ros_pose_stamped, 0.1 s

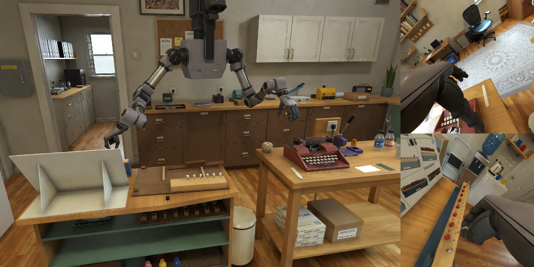R 322 -660 991, 0 0 -100, -34 -94 0, 4, tips 15 36 124, 21 54 125, 5 55 125, -12 42 56, -28 40 51. L 488 350 1125, 0 0 -100, -100 0 0, 96, tips 15 12 123, 26 -105 124, 5 -106 125, -16 -106 122, -40 -102 103. Base. Camera 1654 -631 1478, -90 33 -30, 35 94 -1
right_pose: {position: {x: 0.3225, y: -0.6597, z: 0.9907}, orientation: {x: 0.985, y: -0.174, z: 0.002, w: 0.001}}
right_gripper: {position: 0.0035}
right_thumb: {thumb_x: 0.0153, thumb_y: 0.0362, thumb_z: 0.1239}
right_index: {index_x: 0.0211, index_y: 0.0544, index_z: 0.1251}
right_middle: {middle_x: 0.0050, middle_y: 0.0549, middle_z: 0.1247}
right_ring: {ring_x: -0.0117, ring_y: 0.0424, ring_z: 0.0560}
right_little: {little_x: -0.0277, little_y: 0.0398, little_z: 0.0506}
left_pose: {position: {x: 0.4881, y: 0.3503, z: 1.1255}, orientation: {x: -0.707, y: 0.707, z: -0.001, w: 0.000}}
left_gripper: {position: 0.0960}
left_thumb: {thumb_x: 0.0150, thumb_y: 0.0120, thumb_z: 0.1231}
left_index: {index_x: 0.0259, index_y: -0.1054, index_z: 0.1244}
left_middle: {middle_x: 0.0050, middle_y: -0.1062, middle_z: 0.1253}
left_ring: {ring_x: -0.0161, ring_y: -0.1064, ring_z: 0.1217}
left_little: {little_x: -0.0397, little_y: -0.1020, little_z: 0.1032}
base: {forward: 0.0000, left: 0.0000, turn_left: 0.000}

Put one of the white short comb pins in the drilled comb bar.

right_pose: {position: {x: 0.3225, y: -0.6597, z: 0.9887}, orientation: {x: 0.985, y: -0.174, z: 0.002, w: 0.001}}
right_gripper: {position: 0.0000}
right_thumb: {thumb_x: 0.0162, thumb_y: 0.0472, thumb_z: 0.1203}
right_index: {index_x: 0.0201, index_y: 0.0483, index_z: 0.1229}
right_middle: {middle_x: 0.0050, middle_y: 0.0493, middle_z: 0.1217}
right_ring: {ring_x: -0.0116, ring_y: 0.0425, ring_z: 0.0559}
right_little: {little_x: -0.0275, little_y: 0.0399, little_z: 0.0505}
base: {forward: -0.0001, left: 0.0000, turn_left: 0.000}
